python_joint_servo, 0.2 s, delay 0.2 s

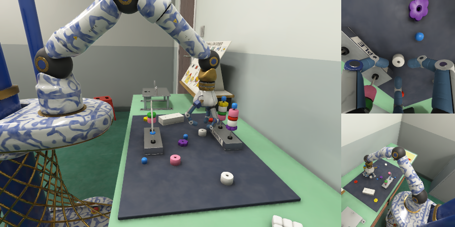R joints 20 48 21 86 -21 50 -107, 590 -54 52, 0 0 -100, -42 91 1, 45, tips 0 -30 132, 26 15 132, -27 15 132. Torso joints 507. Base. Camera 361 -712 353, 14 93 -35, 99 -14 2
arm.servo_j([0.350, 0.844, 0.374, 1.496, -0.358, 0.873, -1.860])
arm.gripper.move(0.045)
arm.move_thumb(0.000, -0.030, 0.132)
arm.move_index(0.026, 0.015, 0.132)
arm.move_middle(-0.027, 0.015, 0.132)
torso.move(0.507)
base.move(0.000, 0.000, 0.000)

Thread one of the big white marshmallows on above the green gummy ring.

arm.servo_j([0.341, 0.886, 0.359, 1.502, -0.375, 0.823, -1.848])
arm.move_middle(-0.026, 0.016, 0.132)
